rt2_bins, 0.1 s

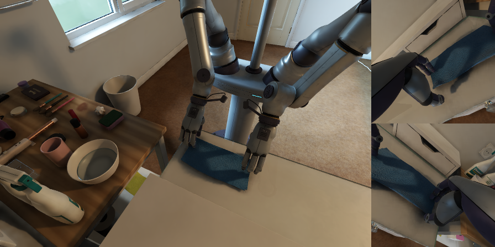R 522 -50 769, 1 0 -100, 100 9 1, 45, tips 16 21 137, 25 82 138, 6 82 138, -15 82 133. L 502 170 769, 2 1 -100, -100 -9 -2, 70, tips 17 -8 137, 26 -94 138, 5 -95 138, -16 -95 134. Camera 924 191 1358, -56 -40 -73, -54 84 -5

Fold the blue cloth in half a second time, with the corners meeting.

0 127 128 128 128 128 128 146 128 128 128 128 128 128 128 128 128 128 128 128 127 128 128 128 128 128 86 128 128 128 128 128 128 128 128 128 128 128 128
